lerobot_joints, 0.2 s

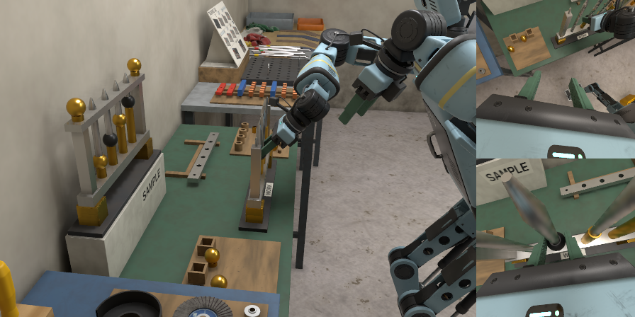R joints 124 5 -111 92 51 -72 100, 597 31 151, 69 -1 -73, 0 -100 1, 34. L joints 154 85 -86 126 -67 91 -167, 380 339 396, 41 -29 -86, -57 -82 0, 56. Torso joints 407. Base. Camera 495 1244 718, 12 -89 -44, -99 -14 0
{"right_j1.pos": 124.2, "right_j2.pos": 5.0, "right_j3.pos": -110.5, "right_j4.pos": 92.0, "right_j5.pos": 51.5, "right_j6.pos": -72.3, "right_j7.pos": 99.9, "right_grip.pos": 31, "left_j1.pos": 154.2, "left_j2.pos": 84.8, "left_j3.pos": -85.9, "left_j4.pos": 126.4, "left_j5.pos": -67.0, "left_j6.pos": 90.7, "left_j7.pos": -166.5, "left_grip.pos": 51, "t1.pos": 406.8, "forward.pos": 0.0, "left.pos": 0.0, "turn_left.pos": 0.0}

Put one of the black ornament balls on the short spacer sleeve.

{"right_j1.pos": 123.9, "right_j2.pos": 5.0, "right_j3.pos": -110.6, "right_j4.pos": 92.0, "right_j5.pos": 51.2, "right_j6.pos": -72.3, "right_j7.pos": 100.0, "right_grip.pos": 0, "left_j1.pos": 154.2, "left_j2.pos": 84.8, "left_j3.pos": -85.9, "left_j4.pos": 126.5, "left_j5.pos": -67.0, "left_j6.pos": 90.7, "left_j7.pos": -166.6, "left_grip.pos": 51, "t1.pos": 406.8, "forward.pos": 0.2, "left.pos": 0.0, "turn_left.pos": 0.0}
